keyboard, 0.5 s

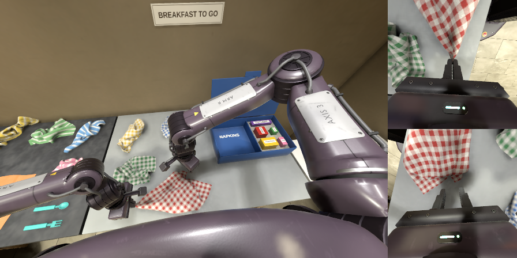R -33 568 224, 0 100 -1, -72 1 69, 33. L -255 619 85, 1 100 0, 13 0 -99, 2. Base. Head -8 52. Camera 670, 0 79 61, 100 0 0

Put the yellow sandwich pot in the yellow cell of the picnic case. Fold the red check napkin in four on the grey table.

R> a11 f21 w8 q17 L> x2
